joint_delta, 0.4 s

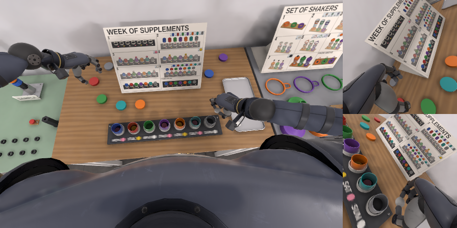R joints 13 76 -61 132 14 -39 50, 333 -236 72, 0 0 -100, 87 50 0, 11, tips 17 28 106, 18 64 108, 7 45 66, -10 42 59, -22 41 53. L joints 64 70 -83 102 84 -38 -10, 520 300 153, 0 0 -100, -77 64 0, 58, tips 15 -10 124, 24 -83 126, 6 -83 125, -10 -40 66, -21 -39 60. Torso joints 809. Base. Head -6 69. Camera 106 -5 674, 36 -4 -93, -10 -100 0

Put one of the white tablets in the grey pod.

R456454474511391460551497t500501499i501496498m500500500r500499500l500500500 L500500500500500500500499t500500500i500500500m500500500r500500500l501500499 B500500500 E500500
